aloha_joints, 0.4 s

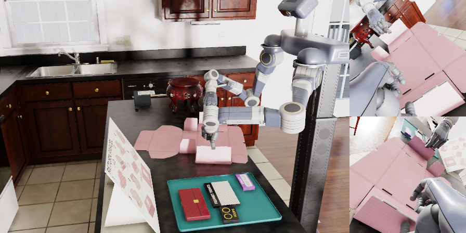R joints 54 27 -51 102 64 -100 -59, 407 -156 68, 2 8 -100, 19 98 8, 26, tips 15 19 106, 16 77 107, 6 44 74, -10 40 66, -21 39 60. L joints 52 73 -90 70 116 -80 -88, 478 207 74, -2 -8 -100, 19 98 -9, 22, tips 16 -23 104, 16 -77 107, 6 -43 74, -10 -40 66, -21 -39 60. Torso joints 675. Base. Camera 758 1514 750, -8 -93 -37, -100 9 -2
[0.910, 1.279, -1.577, 1.227, 2.033, -1.399, -1.536, 0.23, 0.016, -0.023, 0.104, 0.016, -0.077, 0.107, 0.006, -0.043, 0.074, -0.010, -0.040, 0.066, -0.021, -0.039, 0.060, 0.937, 0.473, -0.896, 1.782, 1.117, -1.745, -1.033, 0.27, 0.015, 0.019, 0.106, 0.016, 0.077, 0.107, 0.006, 0.044, 0.074, -0.010, 0.040, 0.066, -0.021, 0.039, 0.060, 0.675, 0.000, 0.000, 0.000]

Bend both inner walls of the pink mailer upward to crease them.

[0.916, 1.268, -1.568, 1.208, 2.028, -1.419, -1.557, 0.33, 0.014, -0.013, 0.107, 0.016, -0.076, 0.107, 0.006, -0.043, 0.075, -0.010, -0.040, 0.066, -0.021, -0.039, 0.059, 0.953, 0.474, -0.884, 1.791, 1.128, -1.766, -1.041, 0.29, 0.016, 0.017, 0.106, 0.016, 0.077, 0.107, 0.006, 0.044, 0.074, -0.010, 0.040, 0.065, -0.021, 0.039, 0.060, 0.675, 0.000, 0.000, 0.000]
